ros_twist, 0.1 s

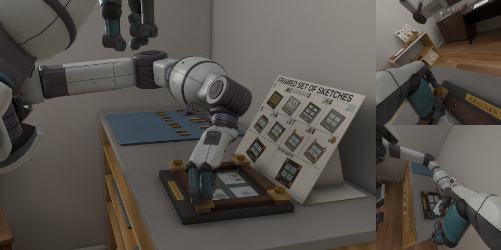R 342 -444 384, 0 0 -100, 71 71 0, 16, tips 24 32 133, 26 84 135, 8 55 93. L 530 -344 42, -1 -1 -100, 67 74 -2, 12, tips 24 -35 133, 26 -81 135, 9 -54 92. Base. Camera 167 -1109 427, 38 89 -24, 92 -39 0

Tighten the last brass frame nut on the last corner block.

right_twist: {linear: {x: 0.000, y: 0.000, z: 0.000}, angular: {x: 0.00, y: 0.00, z: 0.00}}
right_gripper: {position: 0.016}
right_thumb: {thumb_x: 0.000, thumb_y: 0.000, thumb_z: 0.000}
right_index: {index_x: 0.000, index_y: 0.000, index_z: 0.000}
right_middle: {middle_x: 0.000, middle_y: 0.000, middle_z: 0.000}
left_twist: {linear: {x: 0.002, y: 0.001, z: -0.006}, angular: {x: 0.00, y: 0.00, z: 0.00}}
left_gripper: {position: 0.000}
left_thumb: {thumb_x: 0.000, thumb_y: 0.064, thumb_z: -0.009}
left_index: {index_x: -0.007, index_y: -0.062, index_z: -0.009}
left_middle: {middle_x: 0.000, middle_y: 0.000, middle_z: 0.000}
cmd_vel: {linear: {x: 0.000, y: 0.000}, angular: {z: 0.00}}
